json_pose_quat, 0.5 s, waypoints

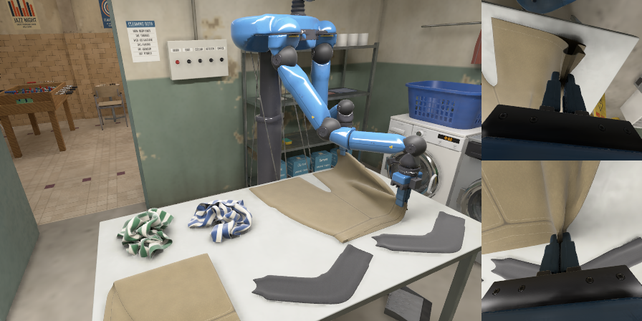R 634 -299 904, 0 0 -100, 51 86 0, 7. L 331 -25 950, 11 -6 -99, 51 86 0, 11. Base. Camera 701 -1372 1476, -56 73 -39, 80 59 -3
{"right": {"position": [0.634, -0.299, 0.904], "rotation": [0.002, 0.263, 0.965, 0.000], "gripper": 0.007}, "left": {"position": [0.331, -0.025, 0.950], "rotation": [0.063, 0.261, 0.963, -0.017], "gripper": 0.011}, "base": [0.000, 0.000, 0.000]}

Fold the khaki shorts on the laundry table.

{"right": {"position": [0.625, -0.313, 0.919], "rotation": [0.002, 0.264, 0.965, 0.000], "gripper": 0.005}, "left": {"position": [0.307, -0.064, 0.986], "rotation": [0.110, 0.259, 0.959, -0.030], "gripper": 0.005}}
